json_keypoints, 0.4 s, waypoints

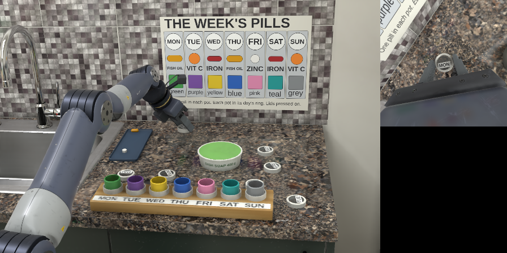R 822 -136 903, 48 -37 -79, -61 -79 0, 45. Base. Camera -657 -502 1535, 90 21 -39, 21 -98 -4
{"arm": {"points": [764.7, -91.3, 998.5, 842.3, -110.1, 903.2, 802.4, -161.6, 903.2]}, "base": [0.0, 0.0, 0.000]}

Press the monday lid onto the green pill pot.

{"arm": {"points": [626.7, -53.3, 1049.8, 701.3, -78.6, 954.3, 661.2, -124.1, 954.3]}, "base": [0.1, -0.2, 0.000]}
